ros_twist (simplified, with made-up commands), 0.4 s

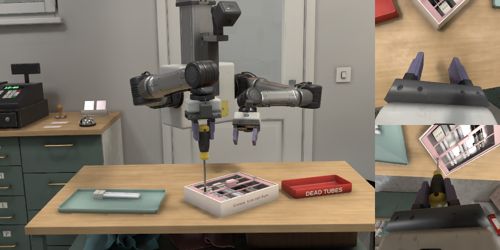R 660 -445 221, 0 0 -100, 39 92 0, 31. L 483 -138 126, 41 -50 -76, -77 -64 1, 56. Base. Camera 1667 -1161 496, -82 54 -19, 55 83 -3

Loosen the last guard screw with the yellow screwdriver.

right_twist: {linear: {x: 0.001, y: -0.001, z: 0.000}, angular: {x: -0.01, y: 0.01, z: 0.54}}
right_gripper: {position: 0.021}
left_twist: {linear: {x: 0.000, y: 0.000, z: 0.000}, angular: {x: 0.00, y: 0.00, z: 0.00}}
left_gripper: {position: 0.056}
cmd_vel: {linear: {x: 0.000, y: 0.000}, angular: {z: 0.000}}
